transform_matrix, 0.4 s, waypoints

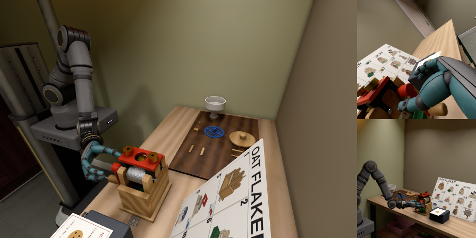R 504 -230 120, 100 -2 -7, -2 -100 -6, 58, tips 12 5 105, 18 75 105, 3 75 106. Base. Camera 801 -468 453, -31 80 -51, 94 35 -2
matrix: 0.070 -0.020 0.997 0.504 -0.058 -0.998 -0.016 -0.230 0.996 -0.056 -0.071 0.120; gripper: 0.058; thumb: 0.012 0.005 0.105; index: 0.018 0.075 0.105; middle: 0.003 0.075 0.106
base: 0.000 0.000 0.000

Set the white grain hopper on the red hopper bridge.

matrix: 0.219 0.271 0.937 0.476 0.082 -0.962 0.259 -0.175 0.972 0.020 -0.233 0.156; gripper: 0.081; thumb: 0.012 -0.024 0.096; index: 0.018 0.101 0.097; middle: 0.003 0.101 0.098
